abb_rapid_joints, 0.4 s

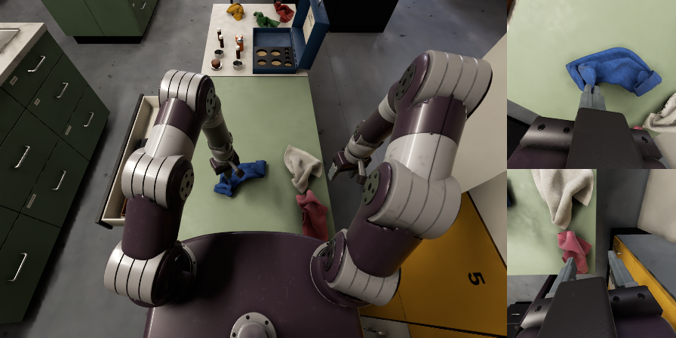R joints 20 28 24 109 0 19 -30, 383 -305 330, 0 0 -100, 17 -98 0, 61. L joints -13 55 10 103 -1 12 45, 437 101 237, 2 0 -100, 51 -86 1, 4. Torso joints 838. Base. Head 0 60. Camera 9 -1 1024, 50 0 -87, 0 -100 0
T_ROB_R: MoveAbsJ [19.8,28.2,23.7,109.3,0.2,18.5,-29.9], vmax, fine, tool0;
T_ROB_R: g_MoveTo 61.1;
T_ROB_L: MoveAbsJ [-13.1,54.8,9.6,102.8,-0.9,11.7,44.5], vmax, fine, tool0;
T_ROB_L: g_MoveTo 3.6;
Set_torso [838.1];
Set_base [0.0,0.0,0.0];
Set_head [0.0,60.1];

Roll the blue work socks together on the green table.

T_ROB_L: MoveAbsJ [-13.1,54.9,9.5,102.8,-1.2,12.0,44.8], vmax, fine, tool0;
T_ROB_L: g_MoveTo 0.0;
Set_base [0.1,0.0,0.0];
